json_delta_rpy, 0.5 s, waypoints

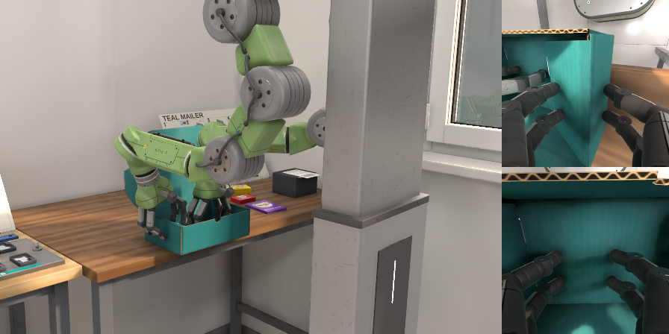R 408 -30 819, 7 1 -100, 4 100 1, 54, tips 18 -34 147, 18 36 147, -18 34 147, -18 -34 147. L 410 112 853, 4 -42 -91, 7 91 -41, 50, tips 18 28 147, 18 -38 147, -18 -33 146, -18 30 146. Base. Camera -719 1044 1324, 66 -73 -21, -74 -67 2

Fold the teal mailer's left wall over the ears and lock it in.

{"right": {"position": {"x": -2.2, "y": -1.7, "z": -13.1}, "rotation": {"roll": 0.0, "pitch": -0.4, "yaw": 0.0}, "grip": 0.56, "thumb": {"thumb_x": -0.9, "thumb_y": -4.4, "thumb_z": 1.1}, "index": {"index_x": 0.0, "index_y": 10.8, "index_z": 2.0}, "middle": {"middle_x": 0.0, "middle_y": 0.1, "middle_z": -0.1}, "ring": {"ring_x": 0.0, "ring_y": -0.6, "ring_z": 0.1}}, "left": {"position": {"x": 1.4, "y": 5.6, "z": -14.5}, "rotation": {"roll": 4.4, "pitch": 0.2, "yaw": 0.2}, "grip": 0.42, "thumb": {"thumb_x": 0.0, "thumb_y": 2.9, "thumb_z": 0.0}, "index": {"index_x": 0.0, "index_y": -0.2, "index_z": 0.1}, "middle": {"middle_x": 0.0, "middle_y": -1.3, "middle_z": 0.1}, "ring": {"ring_x": 0.0, "ring_y": -7.4, "ring_z": 0.0}}, "base": {"forward": 0.0, "left": 0.1, "turn_left": 0.0}}
